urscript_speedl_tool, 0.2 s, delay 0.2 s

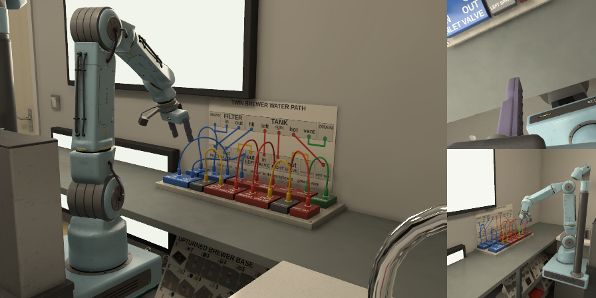R -153 225 1375, 24 94 25, 66 3 -75, 72. Base. Camera 474, 0 19 98, 100 -2 0

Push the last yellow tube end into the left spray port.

speedl(in_tool([-0.109, 0.067, -0.214, -0.02, -0.01, -0.25]), a=5)
rq_move(1)
set_base([0.000, 0.000, 0.00])
